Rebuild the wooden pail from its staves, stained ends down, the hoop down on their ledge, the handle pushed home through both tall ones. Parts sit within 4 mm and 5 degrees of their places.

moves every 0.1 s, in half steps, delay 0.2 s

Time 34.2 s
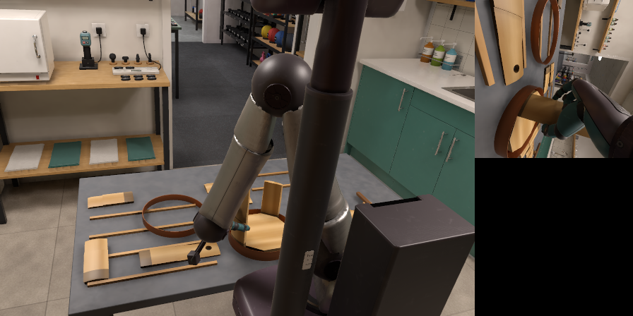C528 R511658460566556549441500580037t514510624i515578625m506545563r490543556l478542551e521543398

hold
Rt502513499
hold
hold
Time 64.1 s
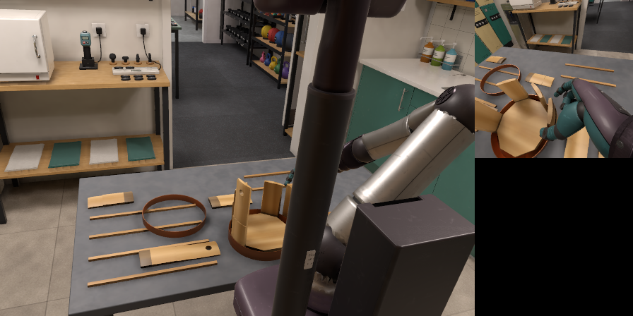C528 R553648490444577469468514594050t515502625i515591626m506543574r491540566l479539560e606554412

R495492497494534466500
R495492497494534466500t500505500i500496500
R497490497494534466500t500511500i500489500
R497490497494534466500t500511500
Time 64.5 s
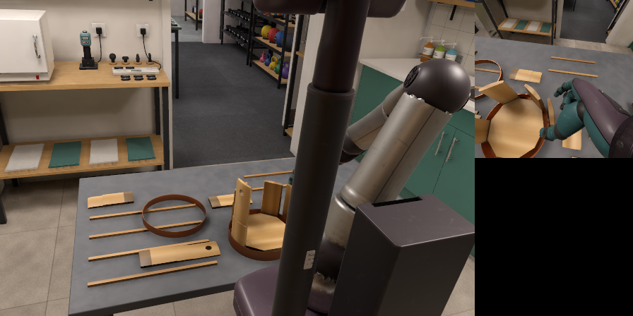C528 R553647490457587477494523597048t515503625i515590626m506543574r491540566l479539560e582541407

R497490497494534466500t500510500i500489500
R495490497494534466500t500510500i500488500
R495490497494534467500t500509500i500489500
R496490499494536467500t500509500
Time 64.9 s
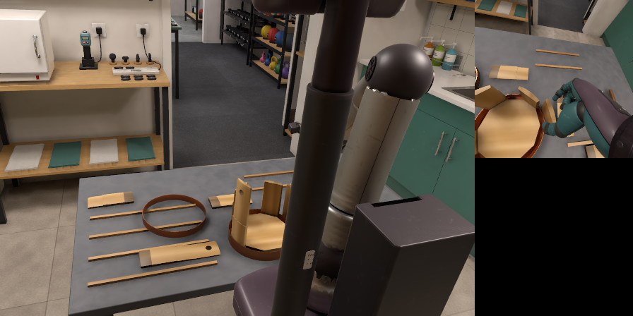C528 R553646490470593480517525595028t515516625i515576626m506543574r491540566l479539560e565537403

R496490499494536466500t500501499i500495499
R498490501494536466500t500502499i500495499m500500498r499501498l500500498
R498490501497536464500i500497499m500501500r499500500l500499500
R498492501496536466500t500504500i500497500m500500499r500501499l500500499
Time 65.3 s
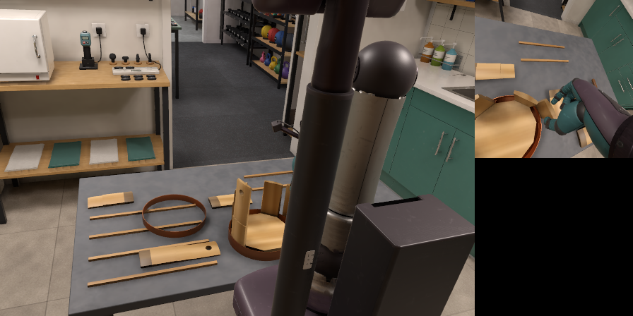C528 R552645489485597481540524589017t515523624i515567625m506543573r490540565l479539559e560537402

R498494501497536464500m500500498r500500498l500501498
R498496501494536466500m500500497l501501498
R498498501494534466500t500500501i500503500m500500502r500500502l500500502
R498502501494534466500m500500502r500500502l500500502
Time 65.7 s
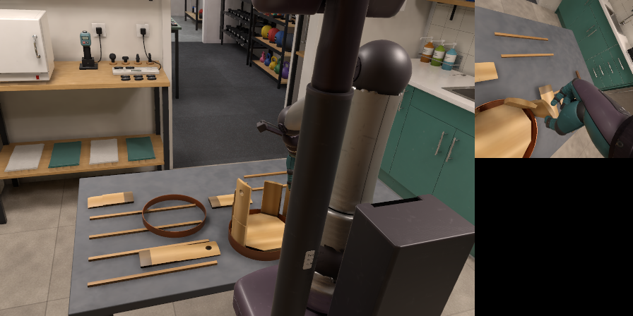C528 R552644489500598480561516578013t515526624i515564625m507543571r490540563l479540557e561537408

R498506501494534466500t500499500r500500502l500500502
R498512501494534467500m500500501r500500501
R498522501496526474500
R498532500498516483500
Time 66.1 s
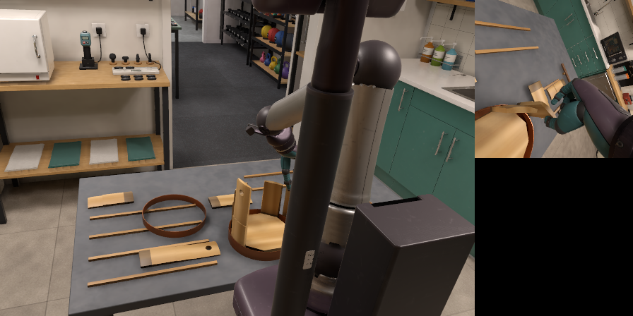C528 R552645490514596475577505564015t515526624i515568625m507543573r490540565l479539559e561540421

R500528498498508491500
hold
hold
hold
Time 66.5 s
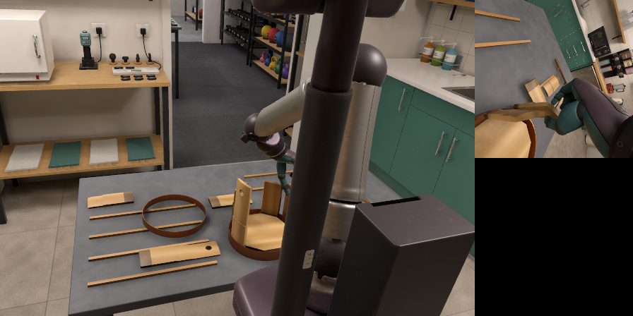C528 R552649490520594472581500558015t515525624i515568625m507543574r490540566l479539559e560543430

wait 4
R502500499
hold
hold
Rt500505500i500496500
hold
Ri500496500
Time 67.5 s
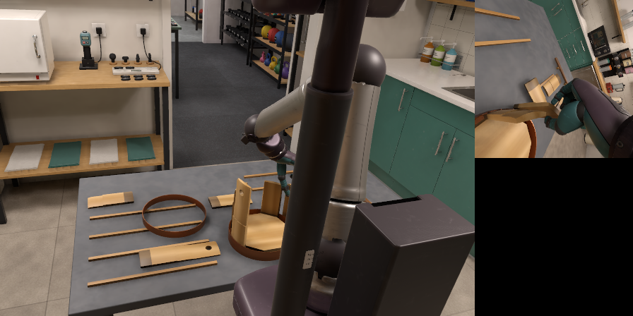C528 R552650490520594472581500558015t515525624i515568625m507543574r490540566l479539559e560543430

Rt500504500i500496500
Ri500496500
Rt500504500i500496500
Rt500504500i500496500
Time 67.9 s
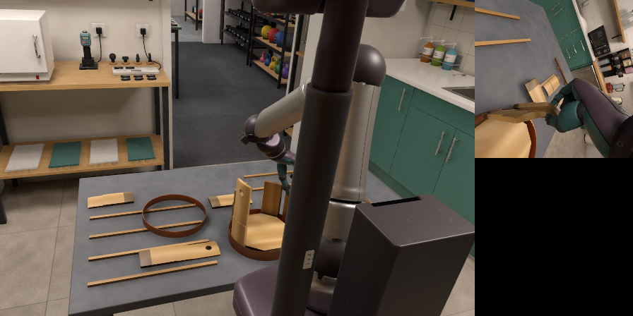C528 R552650490520594472581500558007t515531624i515563625m507543574r490540566l479539559e560543430

Rt500504500i501496500
Rt500502500i501495500
Rt500503499i500497499
Rt501506498i501494498m500500497r500500497l500500498
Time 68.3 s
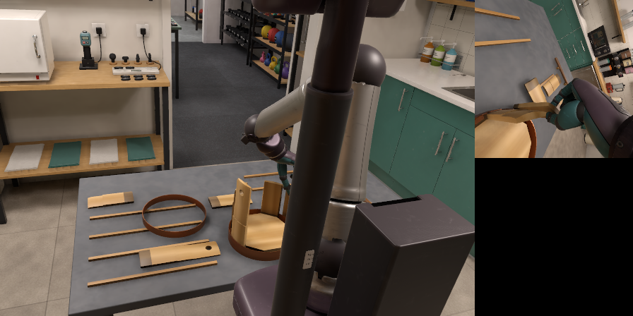C528 R552650490520594472581500558002t515534625i516559626m507543574r490540566l479539559e560543430

hold
Rt501508498i501493498m500500497r500500497l501500497
Rm500500497r500500497
Rm500500497r500500497l501501498
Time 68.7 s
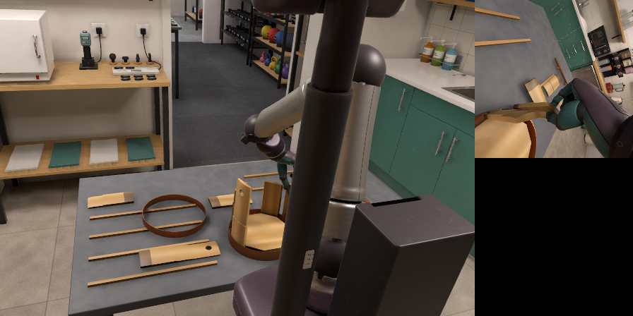C528 R552650490520594472581500558001t515535624i516558626m507543571r490540563l479540557e560543430

Rm500500497r500500497l500500498
hold
Rm500500497r500501498l500500498
R504496501500498500500
R512480509500494500500e509496488
R520464519500486500500e513490474
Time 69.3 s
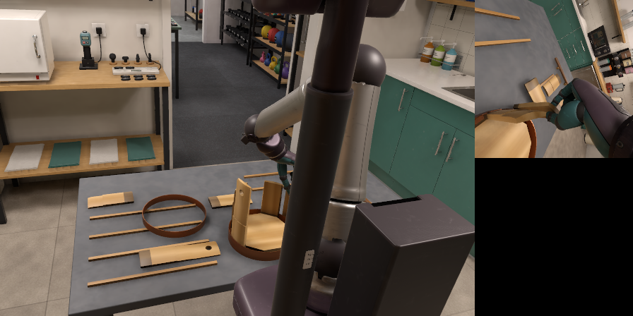C528 R552650490520594472581500558001t515535624i516558626m507544566r490541559l479540554e560543430

R517456531502474500500
R506458541502464500500
R490464547502456499500
R481472551500454498500
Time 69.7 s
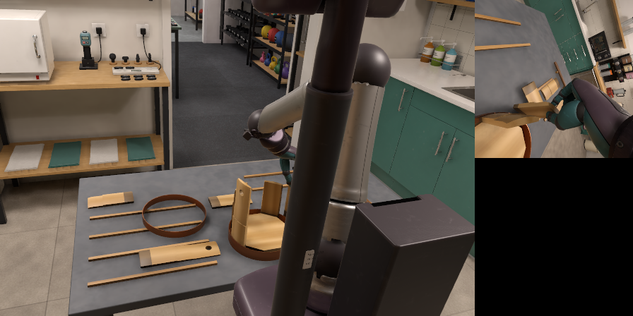C528 R555645493522594474576500565001t515535624i516558626m507544566r490541559l479540553e562542426

R473476551500454498500
R469480550500454500500
R462484546502452500500
R457486541502452500500
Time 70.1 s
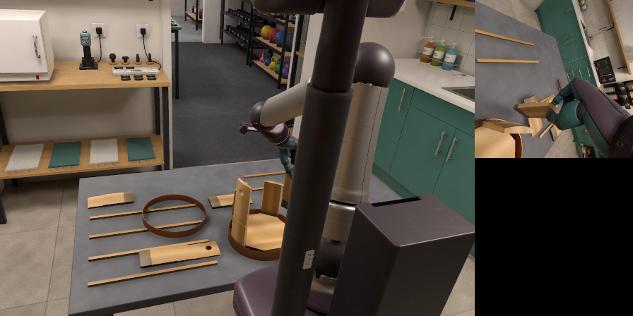C528 R551640502528594481556500583001t515535624i516558626m507544566r490541559l479540553e562541425

R451488531502452500500
R447488522502452500500e507500496
R442490510502452500500e504496491
R441492497500452500500e502494484
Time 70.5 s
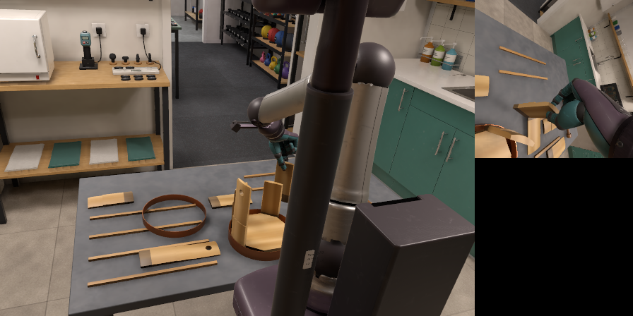C528 R544638509533594489532500595001t515535624i516558626m507544566r490541559l479540553e562541424

R440494485500454500500e498492475
R440496475500454500500
R442498467501454502500
R446500462500452502500
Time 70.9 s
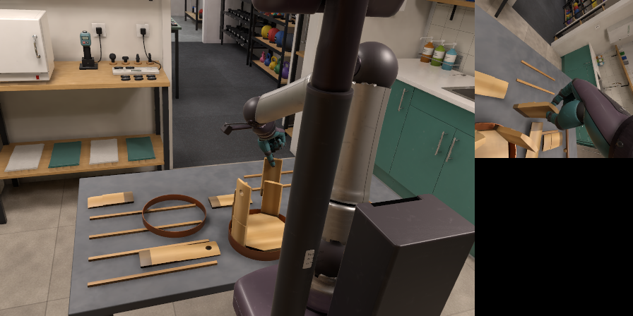C528 R534637510534594498506500600001t515535624i516558626m507544566r490541559l479540553e563540421

R451502457500454500500
R455502451500456500500
R470506447500470500500
R486508449500482502500
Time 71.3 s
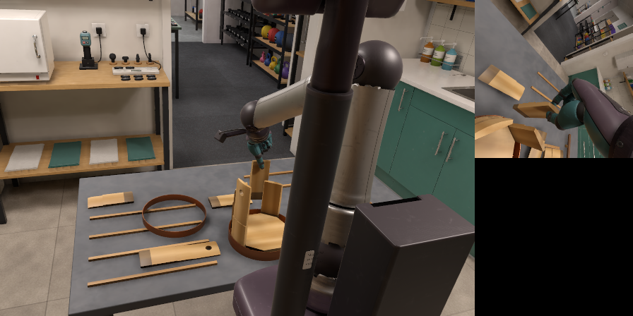C528 R525637504534594508479500598001t515535624i516558626m507544566r490541559l479540553e561538414

R499506463
hold
hold
hold
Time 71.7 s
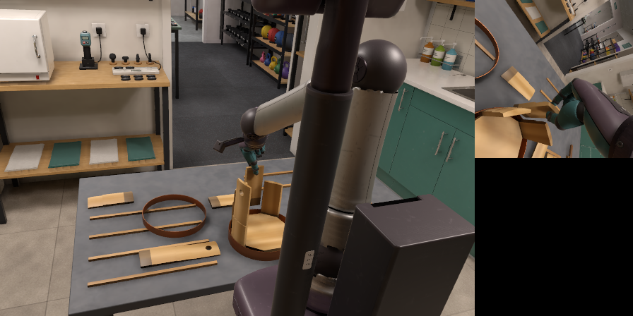C528 R522638497532594511469499595001t515535624i516558626m507544566r490541559l479540553e559537407

hold
R503502497
R503506495500502498500
R504508493
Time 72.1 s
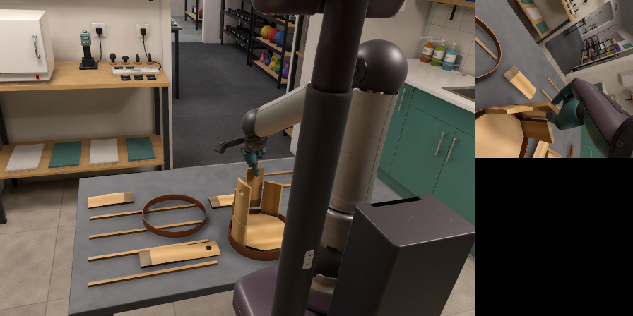C528 R522638496532594511468500595001t515535624i516558626m507544566r490541559l479540553e559537407

R504508491
R504508491
R504506491
R504504493
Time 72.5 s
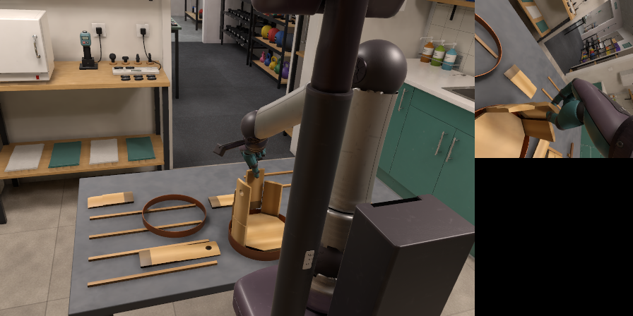C528 R523640495533594511469500595001t515535624i516558626m507544566r490541559l479540553e559537407

hold
hold
R502500499
hold
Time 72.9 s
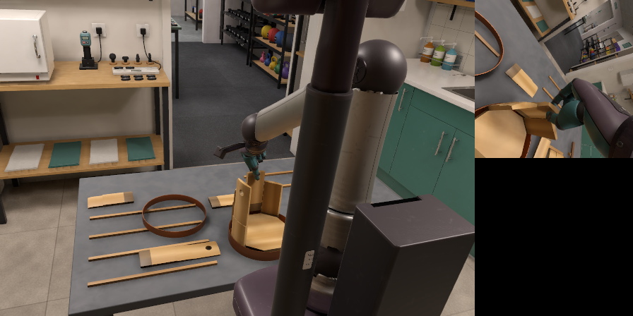C528 R523641494533594511469500595001t515535624i516558626m507544566r490541559l479540553e559537407

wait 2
R500500498
R500504498
R500508498
R502512500
R502514500
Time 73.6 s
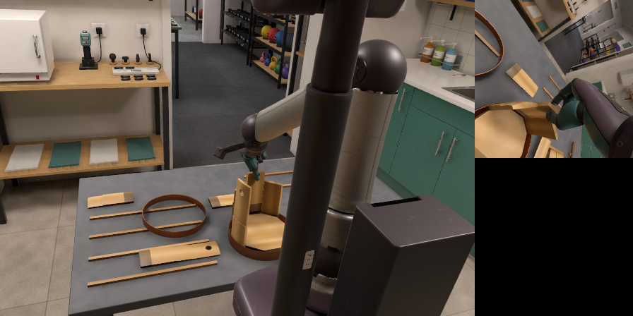C528 R523641494533594511469500595001t515535624i516558626m507544566r490541559l479540553e559537408

R502514500
R500512500
R500512498
R502512499
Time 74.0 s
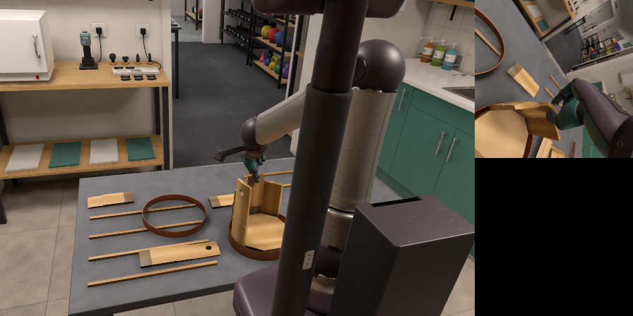C528 R523644495533594511469500595001t515535624i516558626m507544566r490541559l479540553e560538410

R502512499
R502512499
R503512497
R503512497
